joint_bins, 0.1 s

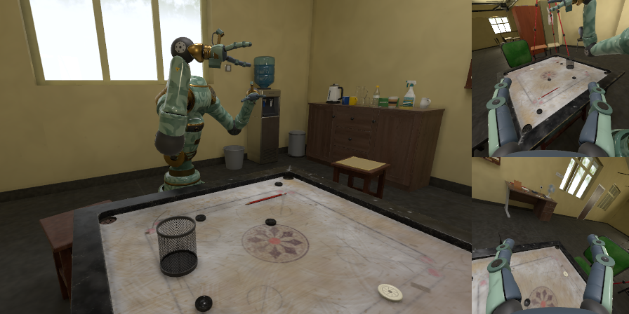R joints 48 55 33 122 70 -85 72, 392 -348 1117, 98 17 -8, 19 -88 44, 83, tips 0 -48 97, 0 47 97. L joints 32 41 1 138 -73 60 -122, 328 69 983, 20 -98 -7, -96 -19 -19, 83, tips 0 50 96, 0 -49 97. Torso joints 224. Camera 547 -1067 1043, -25 93 -27, 97 25 -1

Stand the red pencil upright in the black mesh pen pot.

115 127 133 131 132 125 101 234 128 129 128 128 128 128 128 128 128 128 128 128 128 255 128 128 128 128 128 128 128
